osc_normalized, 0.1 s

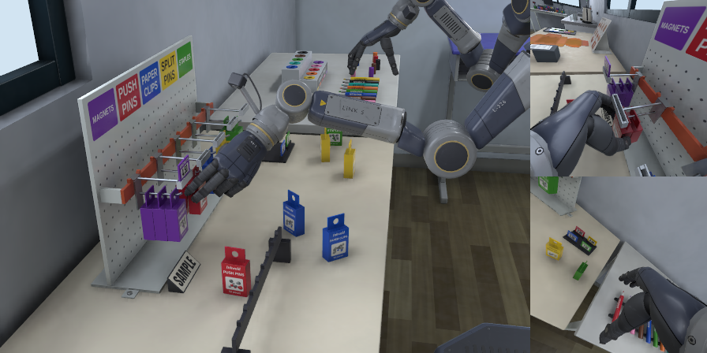R 461 -324 983, 0 0 -100, 100 0 0, 96, tips 15 -12 123, 21 106 124, 4 106 125, -13 107 122, -28 104 102. L 736 383 931, 71 1 -70, 1 -100 -1, 39, tips 15 -17 125, 24 -72 126, 6 -72 125, -10 -42 57, -22 -41 52. Base. Camera 385 1330 1388, 21 -89 -40, -98 -22 -3

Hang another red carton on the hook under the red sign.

[0.000, 0.000, 0.000, 0.000, 0.000, 0.000, -1.00, 0.000, 0.000, 0.000, 0.000, 0.000, 0.000, 0.000, 0.000, 0.000, 0.000, 0.000, 0.000, 0.000, 0.000, 0.000, 0.006, 0.002, -0.004, 0.000, 0.000, 0.000, 0.49, 0.000, 0.025, 0.006, 0.001, -0.017, 0.007, 0.000, -0.013, 0.006, 0.000, 0.000, 0.000, 0.000, 0.000, 0.000, 0.000, 0.000, 0.000]
